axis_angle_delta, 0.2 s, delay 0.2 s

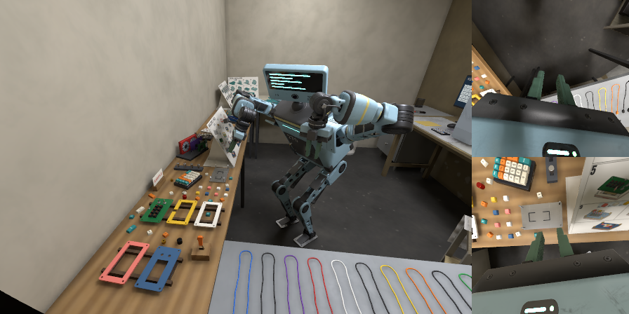R 600 -18 151, 36 -20 -91, -48 -88 1, 26. L 434 383 252, -1 0 -100, -34 94 1, 26. Base. Camera 1081 912 645, -43 -78 -46, -87 49 -1

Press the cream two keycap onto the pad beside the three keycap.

right position: 1.8 5.7 -8.1; rotation: -0.14 -0.32 -0.94 7.0
left position: 0.0 0.0 0.0; rotation: -0.95 -0.30 -0.03 0.1
base: 0.0 0.0 0.0
